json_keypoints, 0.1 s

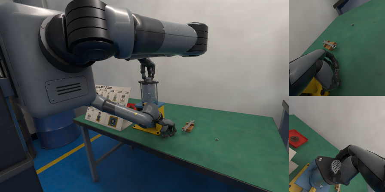R 576 14 330, 0 -1 -100, 100 5 0, 39, tips 17 16 124, 26 72 125, 6 72 124, -14 43 56. L 522 -148 -1, 1 1 -100, -94 34 0, 1, tips 17 -32 107, 25 -56 108, 6 -45 63, -14 -42 57. Base. Camera -94 -499 456, 74 61 -27, 62 -78 -8
{"right": {"points": [575.2, 15.7, 450.4, 546.1, 12.7, 330.4, 605.1, 15.5, 330.5], "thumb": [16.7, 16.4, 123.6], "index": [25.8, 72.2, 125.0], "middle": [5.6, 71.6, 124.3], "ring": [-13.6, 42.9, 56.0]}, "left": {"points": [521.5, -148.6, 118.6, 512.3, -144.0, -1.4, 532.5, -151.3, -1.3], "thumb": [16.7, -32.4, 107.0], "index": [24.8, -56.1, 108.4], "middle": [5.6, -44.7, 63.5], "ring": [-13.5, -42.3, 56.7]}, "base": [0.0, 0.0, 0.000]}

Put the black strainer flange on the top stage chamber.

{"right": {"points": [574.2, 13.5, 448.4, 552.4, 10.8, 328.4, 596.6, 12.9, 328.4], "thumb": [18.7, 30.6, 121.6], "index": [24.9, 65.4, 123.8], "middle": [5.6, 65.8, 123.3], "ring": [-13.5, 43.0, 55.9]}, "left": {"points": [521.9, -148.0, 117.1, 513.4, -143.6, -2.9, 532.2, -150.3, -2.8], "thumb": [17.8, -39.3, 105.1], "index": [24.7, -48.8, 103.7], "middle": [5.6, -44.7, 63.4], "ring": [-13.3, -41.6, 57.0]}, "base": [0.0, 0.0, 0.001]}
